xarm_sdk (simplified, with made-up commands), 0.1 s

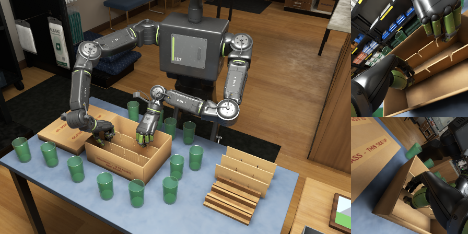R 481 -250 80, -3 15 -99, -99 16 5, 16, tips 15 31 124, 23 62 125, 6 63 125, -10 40 66, -21 39 60. L 435 -85 87, 3 1 -100, -99 13 -3, 6, tips 14 -36 125, 24 -57 125, 6 -57 125, -10 -40 63, -21 -39 57. Base. Camera 1361 344 981, -77 -24 -60, -32 95 3
right.set_servo_cartesian([480.8, -249.8, 79.7, 177.1, 8.1, -99.8])
right.set_gripper_position(144)
right.move_thumb(15.3, 31.3, 124.4)
right.move_index(23.5, 62.2, 125.0)
right.move_middle(6.4, 62.8, 124.9)
right.move_ring(-9.7, 40.4, 66.2)
right.move_little(-21.3, 38.8, 59.8)
left.set_servo_cartesian([435.0, -85.2, 86.7, -178.6, 0.6, -97.3])
left.set_gripper_position(53)
left.move_thumb(14.5, -36.1, 124.6)
left.move_index(24.0, -57.2, 125.4)
left.move_middle(6.5, -57.1, 124.9)
left.move_ring(-9.7, -40.4, 63.3)
left.move_little(-21.4, -38.9, 57.4)
base.move(0.0, 0.0, 0.0)

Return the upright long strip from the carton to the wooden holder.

right.set_servo_cartesian([480.9, -250.0, 79.5, 177.1, 8.1, -99.8])
right.set_gripper_position(145)
right.move_thumb(15.5, 31.4, 123.8)
right.move_index(23.5, 62.4, 125.1)
right.move_middle(6.3, 62.9, 124.9)
right.move_ring(-9.7, 40.4, 66.3)
right.move_little(-21.1, 38.8, 59.5)
left.set_servo_cartesian([434.7, -86.0, 89.2, -178.6, 0.6, -97.3])
left.move_thumb(14.6, -36.0, 124.6)
left.move_index(24.5, -56.9, 125.3)
left.move_middle(6.5, -56.4, 124.9)
left.move_ring(-9.7, -40.4, 65.3)
left.move_little(-21.4, -38.9, 59.4)
base.move(0.0, 0.1, 0.0)
